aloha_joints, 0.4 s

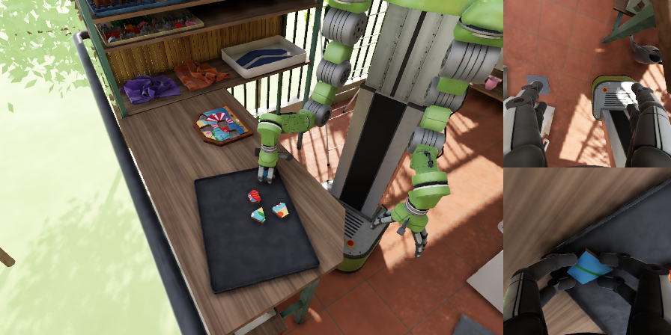R joints 1 3 10 102 116 153 86, 456 -206 10, 0 0 -100, 88 47 0, 27, tips 18 -20 130, 18 23 130, -18 22 130, -18 -25 130. L joints 16 -26 53 86 61 -148 134, 396 291 39, 0 0 -100, 0 -100 0, 126, tips 18 74 147, 18 -74 147, -18 -74 147, -18 74 147. Torso joints 684. Base. Camera 1077 291 872, -51 -48 -72, -68 73 -1
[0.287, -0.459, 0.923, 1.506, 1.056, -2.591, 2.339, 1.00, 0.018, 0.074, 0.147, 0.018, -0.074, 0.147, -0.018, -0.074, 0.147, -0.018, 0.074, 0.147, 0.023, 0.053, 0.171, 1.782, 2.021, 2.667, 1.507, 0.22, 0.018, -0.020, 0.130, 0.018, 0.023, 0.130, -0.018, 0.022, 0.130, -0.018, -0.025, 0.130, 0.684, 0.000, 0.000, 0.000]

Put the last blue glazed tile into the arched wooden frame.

[0.287, -0.459, 0.923, 1.507, 1.056, -2.591, 2.339, 1.00, 0.018, 0.074, 0.147, 0.018, -0.074, 0.147, -0.018, -0.074, 0.147, -0.018, 0.074, 0.147, 0.023, 0.038, 0.218, 1.775, 1.955, 2.743, 1.449, 0.10, 0.018, -0.015, 0.128, 0.018, 0.014, 0.126, -0.018, 0.014, 0.127, -0.018, -0.016, 0.127, 0.684, 0.000, 0.000, 0.000]
